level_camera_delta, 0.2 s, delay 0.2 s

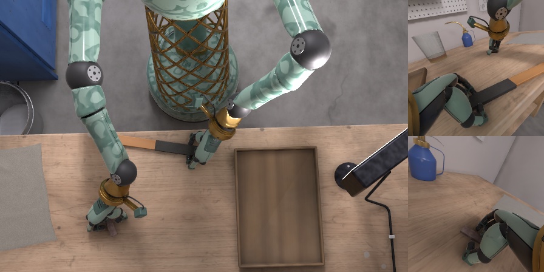R -227 1089 -45, 16 91 -37, -92 0 -39, 16, tips 14 18 90, 14 57 91, 5 37 62. L -42 1088 135, -51 86 8, 14 -1 99, 12, tips 14 -22 91, 14 -55 92, 6 -38 52. Camera 1087, 0 99 16, 100 0 0

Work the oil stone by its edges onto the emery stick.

R499502500500500500501t499498500i500494501m500500500 L499500500500500500488t500496498i501506497m500500500
